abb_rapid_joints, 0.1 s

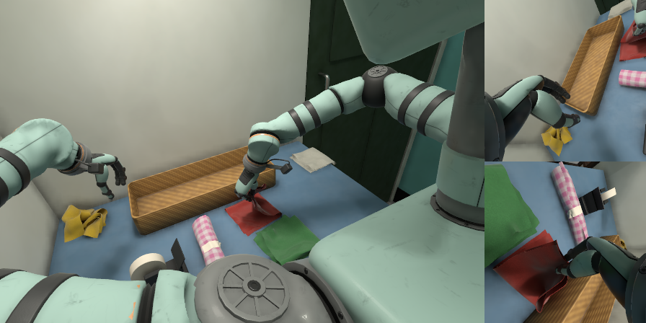R joints 106 31 -97 89 -101 53 140, 515 38 860, 31 -28 -91, -13 94 -33, 0, tips 14 35 105, 19 44 106, 3 38 105. L joints 95 95 -83 98 126 -57 5, 549 365 1009, 0 0 -100, -87 50 0, 35, tips 13 -16 104, 18 -63 106, 4 -63 105. Torso joints 197. Base. Camera -9 262 1370, 77 -31 -56, -42 -90 -8
T_ROB_R: MoveAbsJ [105.8,31.4,-97.4,88.5,-101.1,53.2,140.3], vmax, fine, tool0;
T_ROB_R: g_MoveTo 0.0;
T_ROB_R: Set_thumb [14.2,35.0,105.1];
T_ROB_R: Set_index [18.9,44.5,106.2];
T_ROB_R: Set_middle [2.6,38.2,105.4];
T_ROB_L: MoveAbsJ [95.2,95.4,-83.2,97.9,126.4,-57.1,5.0], vmax, fine, tool0;
T_ROB_L: g_MoveTo 34.5;
T_ROB_L: Set_thumb [12.6,-15.6,104.5];
T_ROB_L: Set_index [18.0,-62.7,105.5];
T_ROB_L: Set_middle [3.6,-62.8,105.5];
Set_torso [196.7];
Set_base [0.0,0.0,0.0];

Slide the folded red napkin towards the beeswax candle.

T_ROB_R: MoveAbsJ [107.0,26.9,-99.1,85.0,-101.7,55.8,140.4], vmax, fine, tool0;
T_ROB_R: Set_thumb [15.4,57.7,94.9];
T_ROB_R: Set_index [15.9,27.7,98.5];
T_ROB_R: Set_middle [4.6,30.4,100.9];
T_ROB_L: g_MoveTo 34.7;
T_ROB_L: Set_thumb [12.8,-15.4,104.5];
T_ROB_L: Set_index [18.0,-62.8,105.5];
T_ROB_L: Set_middle [3.6,-62.9,105.4];
Set_base [0.0,0.1,0.0];
